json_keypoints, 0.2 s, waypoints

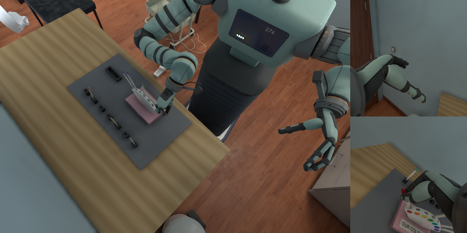R 472 -131 128, 11 11 -99, 96 -26 8, 0, tips 13 29 105, 14 46 106, 5 35 56. L 467 228 393, 72 -43 -54, -66 -67 -35, 81, tips 13 10 103, 18 -89 104, 3 -89 105. Base. Camera 736 30 829, -36 -16 -92, -55 83 8
{"right": {"points": [458.9, -144.4, 246.4, 462.5, -128.9, 127.0, 481.8, -134.1, 128.6], "thumb": [13.0, 29.2, 105.4], "index": [13.7, 45.9, 106.2], "middle": [4.7, 34.6, 56.5]}, "left": {"points": [379.9, 279.2, 458.5, 433.5, 194.2, 375.8, 499.7, 261.4, 410.8], "thumb": [12.7, 10.3, 103.3], "index": [17.8, -89.0, 104.3], "middle": [3.4, -89.5, 105.3]}, "base": [0.0, 0.0, 0.000]}

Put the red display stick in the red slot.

{"right": {"points": [458.9, -144.4, 246.3, 460.5, -128.4, 126.8, 483.8, -134.7, 128.7], "thumb": [13.0, 24.7, 104.9], "index": [12.7, 55.5, 106.2], "middle": [4.7, 35.1, 57.5]}, "left": {"points": [380.0, 279.2, 458.6, 433.6, 194.3, 375.9, 499.7, 261.5, 410.9]}, "base": [0.0, -0.1, 0.000]}
